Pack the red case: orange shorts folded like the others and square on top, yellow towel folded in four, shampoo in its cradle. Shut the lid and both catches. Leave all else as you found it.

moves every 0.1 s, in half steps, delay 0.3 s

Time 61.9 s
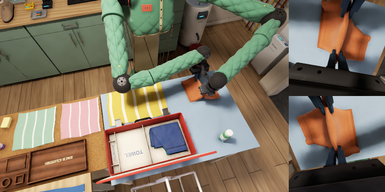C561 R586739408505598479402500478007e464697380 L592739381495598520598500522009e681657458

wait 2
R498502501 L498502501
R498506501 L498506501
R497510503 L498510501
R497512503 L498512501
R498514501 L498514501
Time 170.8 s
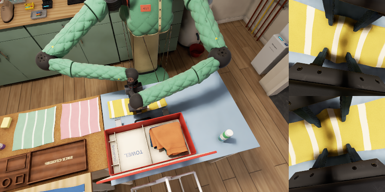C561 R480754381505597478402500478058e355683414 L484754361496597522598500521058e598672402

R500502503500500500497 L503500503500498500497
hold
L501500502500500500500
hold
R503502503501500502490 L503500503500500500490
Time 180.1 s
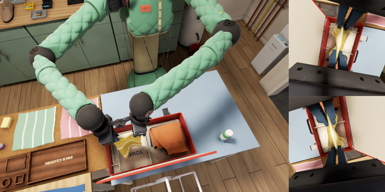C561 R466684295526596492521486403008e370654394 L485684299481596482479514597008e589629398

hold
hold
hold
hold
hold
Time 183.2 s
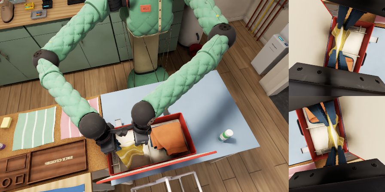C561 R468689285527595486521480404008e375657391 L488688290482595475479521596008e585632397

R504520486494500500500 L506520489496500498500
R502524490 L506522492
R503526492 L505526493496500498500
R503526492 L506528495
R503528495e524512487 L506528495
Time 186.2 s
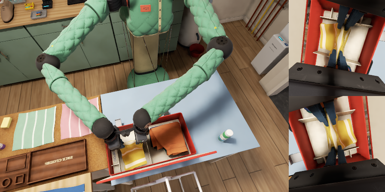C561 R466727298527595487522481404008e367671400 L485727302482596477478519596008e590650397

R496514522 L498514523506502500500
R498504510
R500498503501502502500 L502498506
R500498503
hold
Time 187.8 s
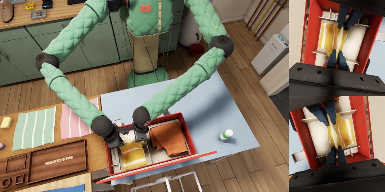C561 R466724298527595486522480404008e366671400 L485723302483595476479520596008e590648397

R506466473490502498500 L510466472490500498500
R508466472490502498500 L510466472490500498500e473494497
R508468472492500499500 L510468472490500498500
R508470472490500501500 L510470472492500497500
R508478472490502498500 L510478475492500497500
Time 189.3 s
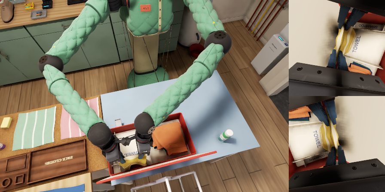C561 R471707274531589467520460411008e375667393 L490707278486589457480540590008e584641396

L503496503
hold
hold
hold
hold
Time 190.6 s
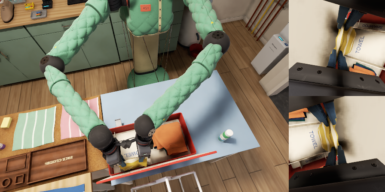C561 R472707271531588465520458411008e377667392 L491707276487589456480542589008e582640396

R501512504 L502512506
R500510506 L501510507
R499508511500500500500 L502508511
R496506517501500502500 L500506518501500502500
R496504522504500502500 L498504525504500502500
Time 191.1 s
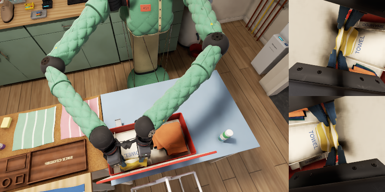C561 R472711271531589465520458411008e377668392 L491711276487589456480542589008e582643396

R494504529504500502500 L497504530506500500500
R495504534507500502500e500504500 L495504534507500502500e485514498
R493506535507500502500e500500497 L495506536507500502500
R494506532507500502500e503504497 L496506535507500502500
R494508532507500502500e503510500 L496508532507500502500
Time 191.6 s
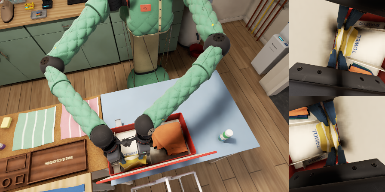C561 R471714276530590468520461410008e375669394 L490713280486590458480539590008e584644396

R495512534507500502500 L496512532507500502500
R493516535508500503500 L496516535508500501500
R492516536508500503500 L495516536508500501500
R492518536508500503500 L495518536508500501500
R492520536510500502500 L494522539510500502500
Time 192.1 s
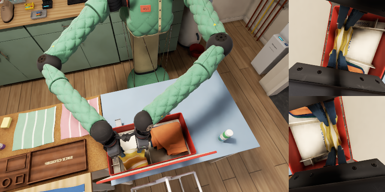C561 R469717284529592474521467408008e371669396 L488717289484592464480533592008e587644397

R493524538510500502500 L496524538510500502500e485524498
R493526538510500502500 L496524538510500502500e485524498
R493526538511500504500 L496524538510500502500
R493528538511500504500 L496528538510498502500
R493528535511500504500 L496528538511498501500
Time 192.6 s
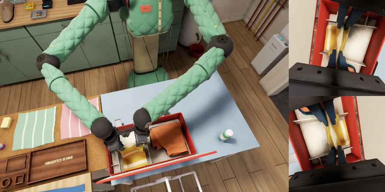C561 R467723293528594481521474406008e367670399 L486723298483594471479526594008e590647397

R492528536511500504500 L495530536513500502500
R492528536511500504500 L495530536511500504500
R493528535510500502500 L496528535510500502500
R493530535510500502500 L495530536511500501500
R494528532510500505500 L495528534510500502500e479530497
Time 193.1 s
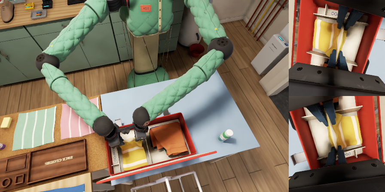C561 R465731302526596490522484404008e364673402 L484731307482596479479517596007e591652397

R495526528510500505500e510508494 L497524530510500502500
R497522524508500503500 L500522524508500501500
R496520522507500502500 L498522523507500502500
R494522521507500502500 L497522521507500502500
R496518520507500502500 L499518520507500502500
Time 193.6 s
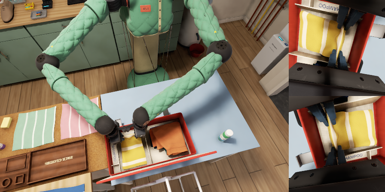C561 R463740310524597498522492403008e363675404 L482739315480597487478508597007e592657398

R496518517 L497516518506500500500
R498516515505500503500 L499516517506500500500
R498512513 L501512513506500500500
R501508510 L501508510
L501504507
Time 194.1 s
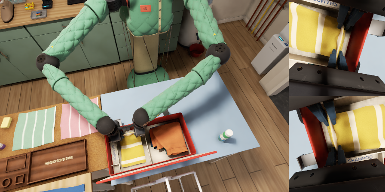C561 R462746315523597503522497403008e362676405 L481746319479597492478503598007e592662398

R498500504
R500500503503500500500
hold
L503496503
R500498503
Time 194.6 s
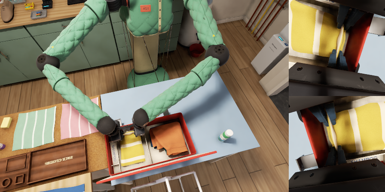C561 R462748316522597504522499402008e362677405 L481748321478597494478501598007e592664399

R501490502498500501500 L503488500
R502482499 L503480497499500498500
R502474493497500500500 L505472493496500498500
R504466489494500500500 L506466489494500500500
R505462485492500499500 L507462486493500498500e482486495
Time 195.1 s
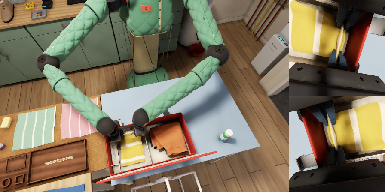C561 R462748316523597504522499402008e362677405 L481748320478597494478501598007e592664399

R505458482492500499500 L507458483493500498500e482480495
R504456478490500498500 L507454478490500498500
R508454472487500498500 L509454474487500498500
R509450465485502498500 L509450468483500496500
R511446461482502497500e515488484 L512448463482500495500
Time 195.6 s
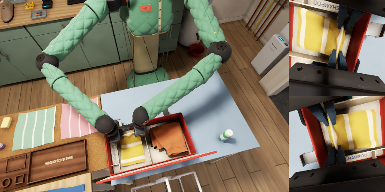C561 R463740312524597499522494403008e362675404 L482739316480597489479506597007e592657398

R510448460479500497500 L513448460480500496500
R510448457478500496500 L513448457480500496500
R510450454479500494500 L513450454479498494500e478480493
R512454453480500496500 L513452454478498496500e473480494
R512454450478500496500 L513452451478500496500e473484494
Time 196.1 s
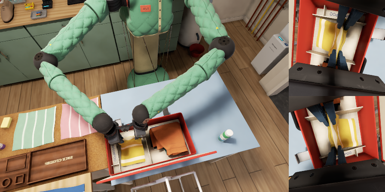C561 R465727302526595486521480404008e363671403 L484727307482595476479520596008e592649397

R513454448476500497500 L515456450478500496500e476490497
R512460453478502496500 L513460454478500496500e471492494
R513464457478502496500 L514464456479500494500
R511472461480500496500 L512472463480500496500
R510476462480500496500 L511476464480500496500
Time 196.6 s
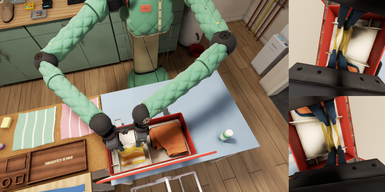C561 R468716289530590469521462410008e365669400 L487716293486590459480538590007e591641397

R509480465482500497500 L511478467480500496500
R509480468482500497500 L511478467483500496500
R509482471483502496500 L511482470483500496500
R509484471483502496500 L510484472483500496500
R509486474485500498500 L509486476485498498500
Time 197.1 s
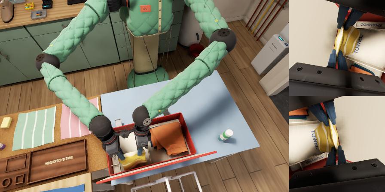C561 R470710278534582454519447418008e368670398 L489710282489582444482554582007e589638397

R507486478487500498500 L508486479486498496500e470508497
R504488483490500498500 L507490483489500496500
R504490489490500498500 L505490490492500499500
L505494496494500500500
hold
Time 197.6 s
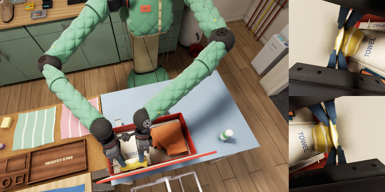C561 R472707270536575444517436425008e370671397 L491707274492575434483564575007e586637397

hold
hold
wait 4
R501500507 L502502509497500500500
R498506513497500500500 L500506516
R497510518494500500500e498510504 L499510520496500498500
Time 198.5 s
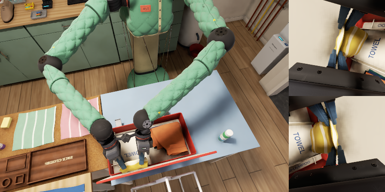C561 R472706268536573442516433427008e370672397 L492706272492573432484567573007e586637397

R497512521e497510505 L499512520494500500500
R497510518496500498500e500512503 L499512520
R499510514496502498500 L500508516496500498500
R499504508 L501504510
hold
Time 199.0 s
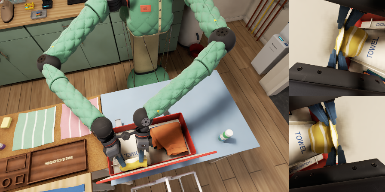C561 R472709271537571440516432429008e367672399 L491709275492571430484568571007e588637397

R500496503498500501500
hold
hold
hold
hold
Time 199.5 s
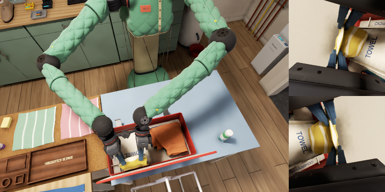C561 R472711272537570439515431429008e366673401 L491711277493570429485569570007e588638397

hold
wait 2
R498496515497500500500 L500496516
R495496528 L497498530497498500500
R492498539497500500500 L493498541
R493500546497500500500 L493500546497500500500e496504498
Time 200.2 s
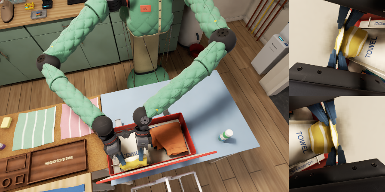C561 R471711273537570439516431429008e366673401 L491711277493570429485569570007e588638397

R491506550 L492506549
R491512553 L491512553
R489518552 L491518553
R489522552 L492520552
R490526549 L492524549e492522497
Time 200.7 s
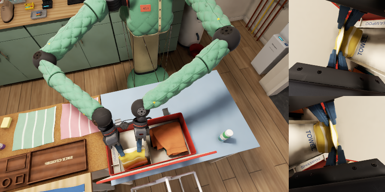C561 R469712284537569438515430431008e359673407 L488712288493569428485570569007e592636398

R491528545501500502500 L493528543502500499500e490520498
R492530539503500500500 L494530539503500500500e489526496
R493530535504500502500 L496530535504500502500e489526496
R497528530504500502500 L498526528504500502500e489528496
R497524524504500502500 L498522523506500500500e490526498
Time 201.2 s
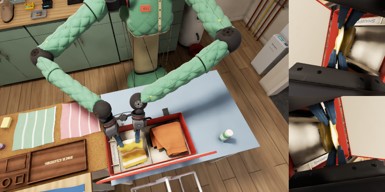C561 R466719296537570439516430430008e352675414 L485719300493570429485570570007e595638398

L501508513
R500502506
hold
hold
hold
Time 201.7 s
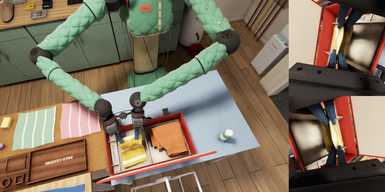C561 R465726301537572441516433428008e350676417 L484726306492573432484567573007e595642398

hold
R498504510508500503500 L501504510507498502500
R496514520517500504500 L499514520517498504500
R495522525524502506500 L498522525524500506500
R494528529529502506500 L497528530529500506500
R494530529533500508500 L497528530531500508500
R494530529532500509500 L495528528531500508500e485528498
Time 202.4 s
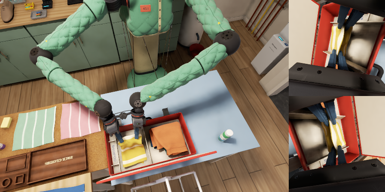C561 R465728303536576446517438424008e350675416 L484727307491576436483562577007e595643398

R497528527531500508500 L497528527531500505500e483530499
R495528525531500508500 L498526525531500505500e483540499
R496526522531500508500 L498526523529500506500e484546500
R497524521528500508500 L499526520528500508500e480548499
R497522518525500507500 L497522518525500507500
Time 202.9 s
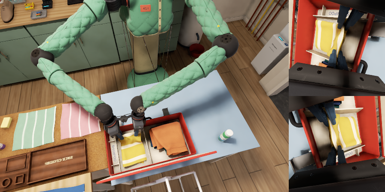C561 R463736310531590469520462410007e353675413 L482736314486590459480538590007e595648398

R497522518524500506500 L499520517524500506500
R499516514521500506500e530504474 L499516514520500504500
R499516511517500504500e528508478 L502512511517500504500
R498512510514500504500e528510478 L501512510514500504500
R498512510512500505500e527510479 L501512510513500502500
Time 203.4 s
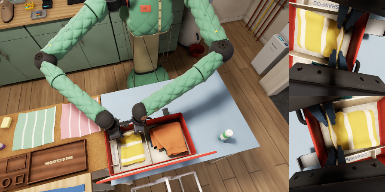C561 R462744315526596491521485403007e358677409 L481744319481596482479514597007e594657398

R498508507510500505500e525510480 L501508507510500502500
R500506506507500502500e522514486 L501504504507500502500
hold
hold
R500502503
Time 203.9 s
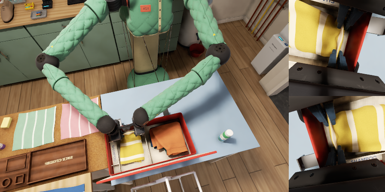C561 R462748316523597503522498402007e362677405 L481748321478597493479502598007e592662399

hold
R500502503501500502503 L503496500502500499510
R500500503 L503494500502500499503
R501498502501500502507 L503492500500498500507
R502496499 L503492500
R503496497501500502507 L502494499500500500513
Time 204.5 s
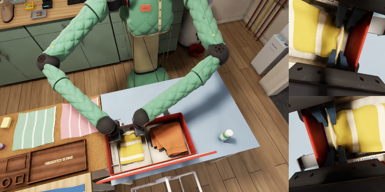C561 R462748317523597504522499402011e362677405 L481748321478597495479500598018e592663399

R503496497 L502494499
L502496499
R503494500
hold
L501494504
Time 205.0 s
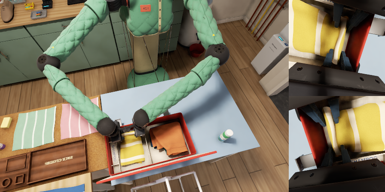C561 R462748316522597505522501402024e363677405 L481748320478597495478500598024e591663398

R500494503 L503492503
R500490503 L501488502
R501482502 L501484502
R501474502 L501474502
R501466502 L501466502
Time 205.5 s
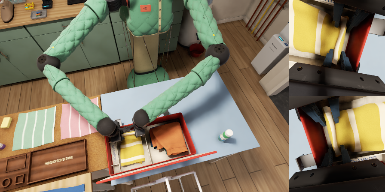C561 R462747315522597505522500402024e363677404 L481747320478597495478500598024e591662398

R503462503 L501462502
R503460503 L501460502
R501456502 L501456502e486484496
R502452499 L501452502
R502450499 L501450502
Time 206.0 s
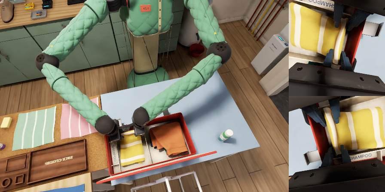C561 R462740315522597505522500402024e362675404 L481740319478597495478500598024e592659398

R503450500e509488489 L501450502
R504454502e509486489 L504454502
R503462503 L504464502
R501480502 L503478500
L501490502
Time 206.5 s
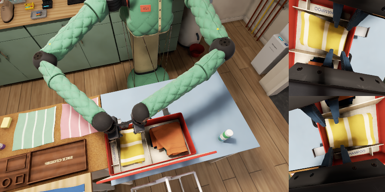C561 R462728315522597505522500402024e362671404 L481728319478597495478500598024e594652398

R501496502
hold
hold
hold
hold
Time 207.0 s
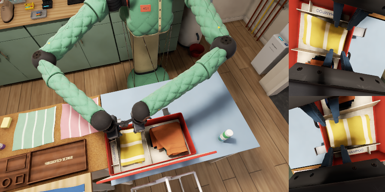C561 R462725315522597505522501402024e362669403 L481724319478597495478500598024e594650398

R503496503 L501496504
R503496503
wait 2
R497484508498500501500 L512484505498500501503
R491472511495500504500 L528470508497498503504
R485462516494500505500 L542460511495496504500
R480460520494500505500 L549460513497494505500e540490510
R476458521494502505500e485486510 L553466512497494505500
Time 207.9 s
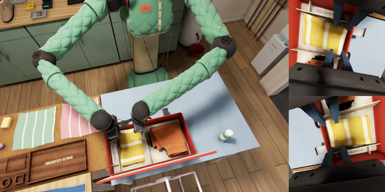C561 R462724315522598505522500402024e361668404 L482724319478597495478500598027e595649398

R474460522492502507500 L556472512495494507506
R470460523492500507500 L559482512494492508500
R471472525494500508500 L562492513495492510503
R470474526491500505500 L569492512495492510500
R471480528491500502500 L573494513494492511504
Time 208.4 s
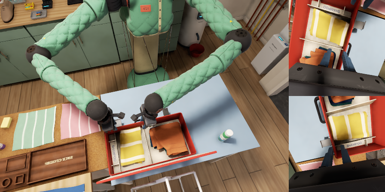C561 R456713320516599498521495402024e355663408 L495714322473596489473503596034e612644403

R465482530489502502500 L577494515492490512500e573518538
R464482532489502502500 L578492517492488512503e567514537
R459482536487500503500 L584492517492488512500e569518543
R458484537487500503500 L585494516492488512504e572526549
R458482537486500502500 L587494514491488514500e569524551
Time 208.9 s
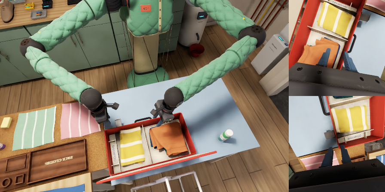C561 R447708326512599490521488403024e346660417 L514713325466592481465506593041e633647412

R459486538489500502500 L587498514491488514504e569526554
R458484537487502503500e470490545 L588492513489486515500e566520557
R459492536489502502500 L587498514491486514503
R464484532489500502500 L584490511491488514500
R468492530491500502500 L580496513491488514503
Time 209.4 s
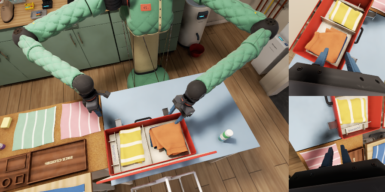C561 R436704336510597478521476405024e335655432 L536712328458585469453509588052e655649428

R473494524491500502500 L584498511491486514500e551520562
R480494520493500501500 L586500510491486514503e545522561
R488496513 L587504509489486515500e543524561
L593508509489486518500
L596514509489486518500
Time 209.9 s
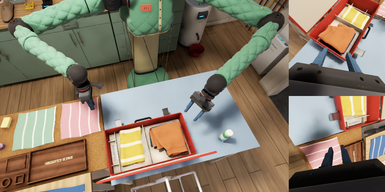C561 R426702344508594468521467408024e327652445 L559711331452576456441510580058e673654446

L595512505488484516505
L589518505488484516500e527526559
L583518504489486515503e521520548
L581522501489486515500e517524544
L570524498491488514503e510528533
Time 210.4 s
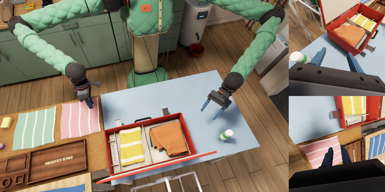C561 R424702345508594467521466408024e325651448 L584715333449564442429507570066e685661467

L563524493492488512500e504524520
L553524491492490509500
L544528483492492509500
L537532476494492508500
L533540468495492507500
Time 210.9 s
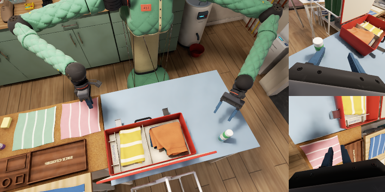C561 R424702345508594467521466408024e325651448 L605721332449551431421503561072e691666480

L528538465494494505500
L523534469495496504500
L520528474497496503500
L509514486
L503502497
